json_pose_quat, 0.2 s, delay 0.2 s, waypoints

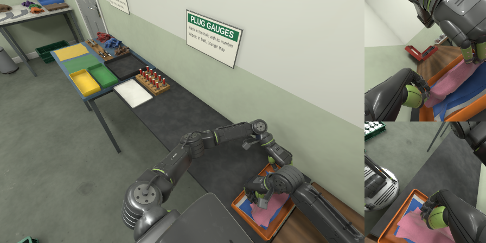R 393 25 76, -1 -40 -92, -1 92 -40, 0, tips 16 45 121, 21 57 125, 4 55 124, -12 51 122, -27 53 110. L 570 28 76, 0 -42 -91, 5 91 -42, 0, tips 16 -43 122, 22 -56 125, 5 -54 123, -13 -52 122, -28 -54 109. Base. Camera 47 41 794, 41 51 -75, 77 -64 -1
{"right": {"position": [0.393, 0.025, 0.076], "rotation": [0.008, 0.005, -0.979, 0.203], "gripper": 0.000, "thumb": [0.016, 0.045, 0.121], "index": [0.021, 0.057, 0.125], "middle": [0.004, 0.055, 0.124], "ring": [-0.012, 0.051, 0.122], "little": [-0.027, 0.053, 0.110]}, "left": {"position": [0.570, 0.028, 0.076], "rotation": [0.004, 0.025, 0.977, -0.213], "gripper": 0.000, "thumb": [0.016, -0.043, 0.122], "index": [0.022, -0.056, 0.125], "middle": [0.005, -0.054, 0.123], "ring": [-0.013, -0.052, 0.122], "little": [-0.028, -0.054, 0.109]}, "base": [0.000, 0.000, 0.000]}

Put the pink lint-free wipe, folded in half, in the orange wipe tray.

{"right": {"position": [0.392, 0.031, 0.064], "rotation": [0.007, 0.004, -0.970, 0.243], "thumb": [0.017, 0.052, 0.119], "index": [0.021, 0.047, 0.122], "middle": [0.005, 0.052, 0.123]}, "left": {"position": [0.569, 0.038, 0.064], "rotation": [0.003, 0.024, 0.968, -0.249], "thumb": [0.017, -0.051, 0.119], "index": [0.021, -0.047, 0.122], "middle": [0.005, -0.053, 0.123], "little": [-0.027, -0.054, 0.109]}, "base": [0.000, 0.001, 0.000]}
